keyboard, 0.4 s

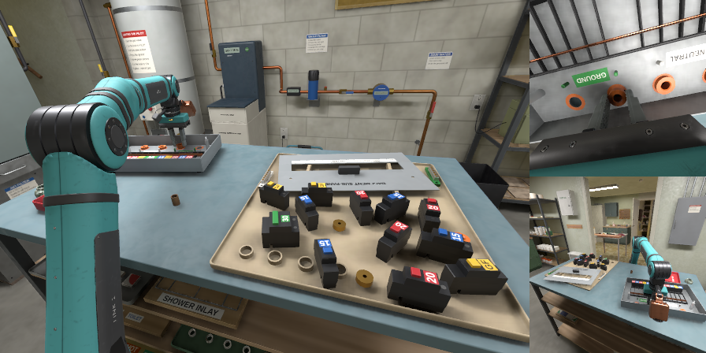R -378 350 950, 0 100 0, -99 0 11, 29. Base. Camera 1268, -3 49 87, 100 6 0

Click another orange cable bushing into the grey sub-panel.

> d1 s2 x29
